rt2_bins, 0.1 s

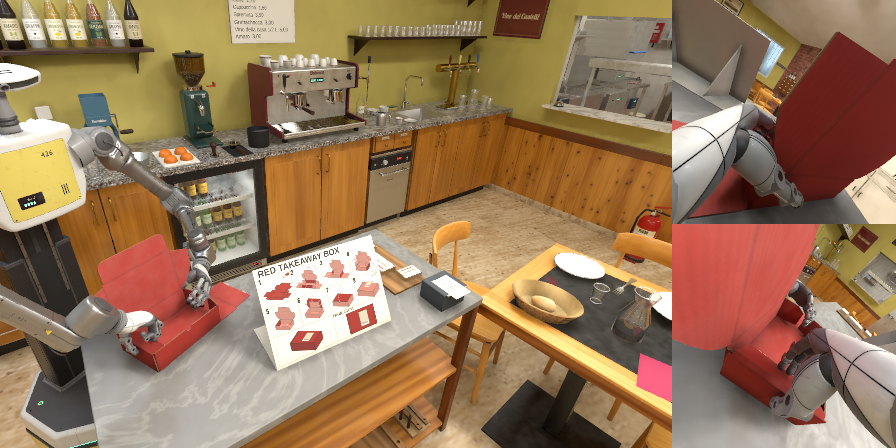R 605 -119 859, 0 0 -100, 3 100 0, 43, tips 14 22 134, 25 81 136, 7 82 135, -11 43 69. L 558 80 870, -4 -96 -27, -97 10 -20, 88, tips 10 0 135, 25 -104 137, 6 -106 136, -11 -108 131. Base. Camera 1434 -615 1723, -36 79 -49, 90 43 3

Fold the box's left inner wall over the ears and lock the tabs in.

0 128 127 128 128 128 128 195 128 128 128 128 128 128 128 128 128 128 129 128 128 128 128 128 128 128 57 128 129 128 128 127 128 128 128 128 128 128 128 128 128 128
